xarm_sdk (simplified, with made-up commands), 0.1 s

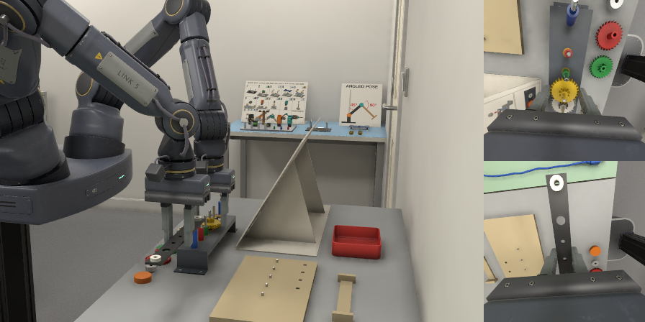R 449 -272 901, 0 0 -100, -100 0 0, 27. L 426 5 849, 0 0 -100, -100 -1 0, 56. Base. Camera 790 -1205 1257, -23 95 -21, 97 23 1
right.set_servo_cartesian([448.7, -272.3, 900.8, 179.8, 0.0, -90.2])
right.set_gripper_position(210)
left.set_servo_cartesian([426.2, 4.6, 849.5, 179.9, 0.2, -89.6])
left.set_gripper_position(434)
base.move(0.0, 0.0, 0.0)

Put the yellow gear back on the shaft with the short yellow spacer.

right.set_servo_cartesian([448.8, -272.4, 901.0, 179.8, -0.1, -90.2])
right.set_gripper_position(0)
left.set_servo_cartesian([426.3, 4.4, 848.7, 179.9, 0.1, -89.7])
left.set_gripper_position(526)
base.move(0.0, -0.1, 0.0)
